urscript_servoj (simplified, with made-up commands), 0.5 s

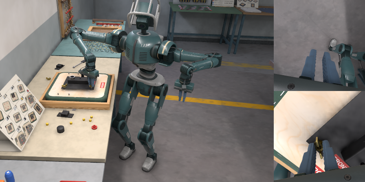R joints 109 52 -119 121 -87 72 63, 380 -212 112, -1 0 -100, 4 -100 0, 15. L joints 72 102 -67 121 97 -94 26, 295 453 186, -1 -1 -100, 11 -99 1, 14. Torso joints 399. Base. Camera 1635 916 1030, -75 -44 -50, -53 85 4
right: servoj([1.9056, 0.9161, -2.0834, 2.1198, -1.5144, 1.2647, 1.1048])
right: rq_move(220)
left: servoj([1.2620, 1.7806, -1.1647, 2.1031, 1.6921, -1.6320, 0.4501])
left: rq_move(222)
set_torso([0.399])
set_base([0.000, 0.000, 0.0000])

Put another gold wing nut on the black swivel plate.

right: servoj([1.9087, 0.9076, -2.1092, 2.1205, -1.5300, 1.2415, 1.7288])
right: rq_move(233)
left: servoj([1.2630, 1.7794, -1.1629, 2.1020, 1.6934, -1.6349, 0.4501])
set_torso([0.398])
set_base([0.000, 0.000, -0.0001])
